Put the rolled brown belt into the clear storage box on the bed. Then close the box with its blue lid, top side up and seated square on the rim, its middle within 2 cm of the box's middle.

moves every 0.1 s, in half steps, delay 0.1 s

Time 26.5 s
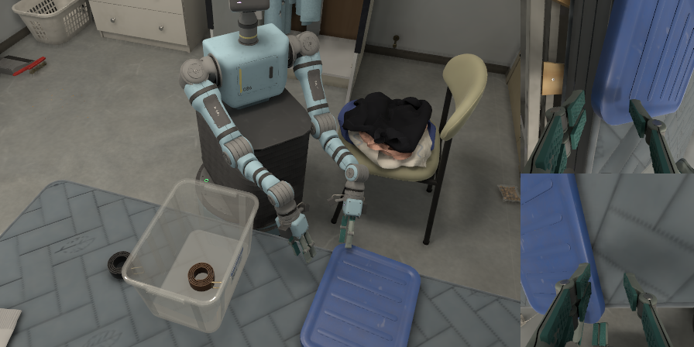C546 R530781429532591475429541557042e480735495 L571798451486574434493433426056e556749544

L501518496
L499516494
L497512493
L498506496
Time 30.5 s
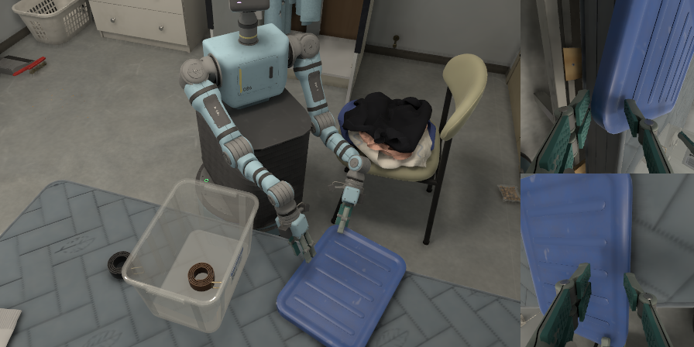C546 R530781429532591474429541558042e480735495 L569802468472570435482429432051e558759559

R502504501 L502496501
R511522509500498500500 L511476505
R518542519500496500500 L523450508499498502500
R522550522500494500500 L532430510
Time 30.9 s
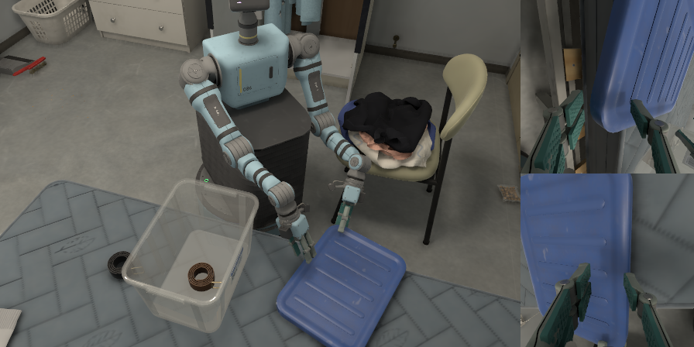C546 R531783430532591475429541557042e480735495 L570800468472571435481430432060e558759559

R518548519 L536422507499500502540
R509542511500498500500 L539418507499500502540
R506538506 L538412508499500502540
R502534504 L535412512499502502540
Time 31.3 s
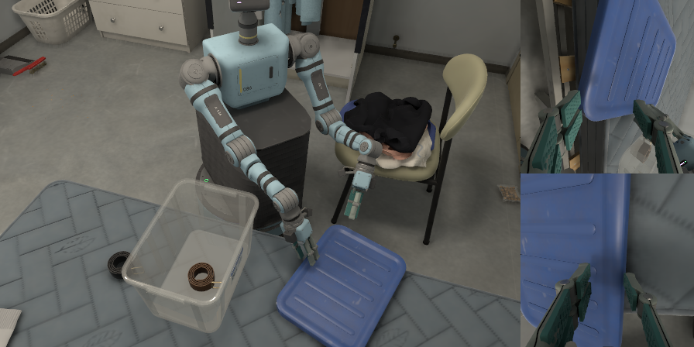C546 R534794434532592476427540555042e482736497 L577783470472570434482429432074e566756560

R501528503 L534414513499502502529
R499516502 L535412516
L533412520500502500500
L529412525501502498500
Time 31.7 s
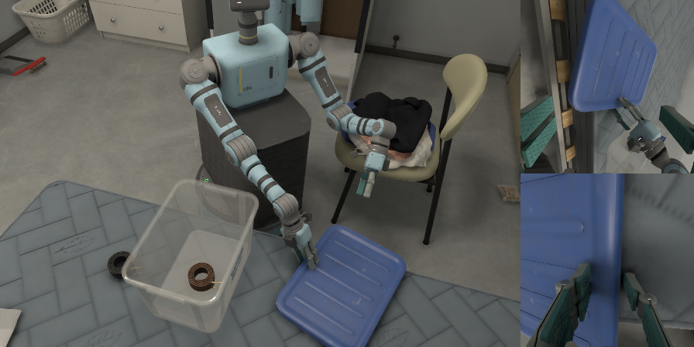C546 R535800434532592476427540555042e482735496 L585764474472570434482429432120e576750559

L525422524502502497500
L516450516
L506484506
hold
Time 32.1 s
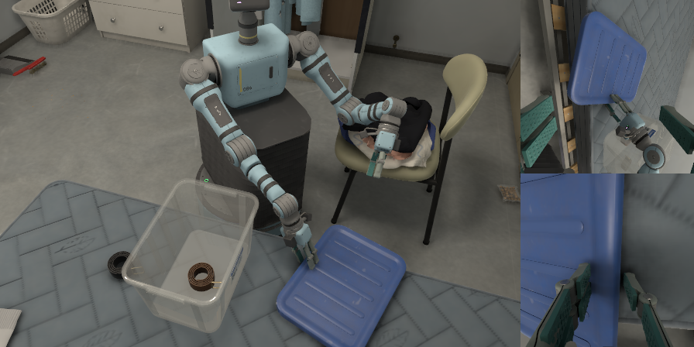C546 R534800435532592476427540555042e482735496 L590749478473571435480430432120e584744559

hold
R500500500500500500460
R500500500500500500460
R500500500500500500460
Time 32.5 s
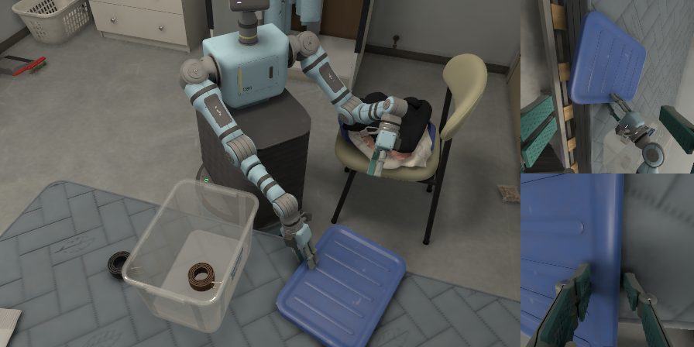C546 R534800435532592476427540555042e482735496 L590748479472571435480430432120e584743559

R500500500500500500468
hold
hold
R500504500
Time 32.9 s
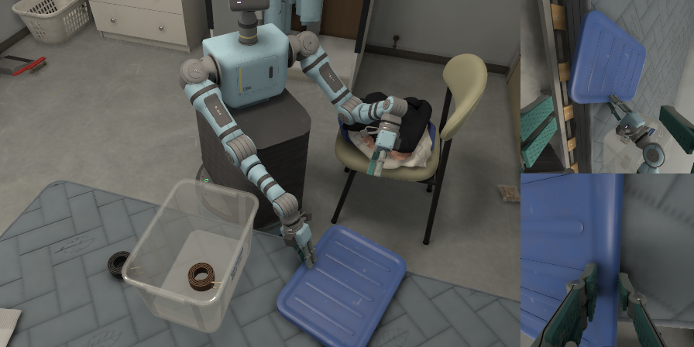C546 R534799434532592476427540555025e482735496 L590748479472571435480430432120e584743559

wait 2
R500502500 L501498498
R500496500e499494502 L501492498e499492497
R500486500e500484500 L498484499e498484499
R501474498e500476500 L497476501e498476499
R501466498e498474503 L499468502e500468500
